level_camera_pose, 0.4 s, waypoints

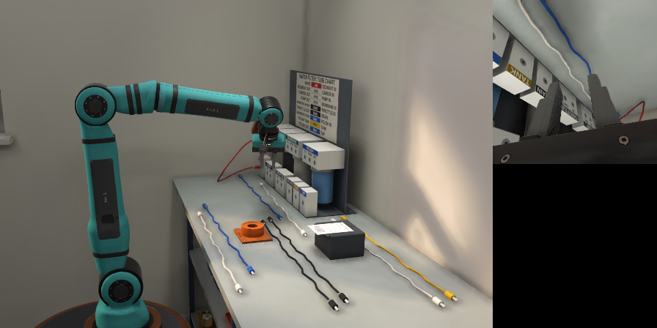R 77 434 1786, 1 91 42, -100 0 1, 29. Camera 623, 0 24 97, 100 0 0
R519609697501591542400500501029

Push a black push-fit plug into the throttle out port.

R523638670491591541402500478029
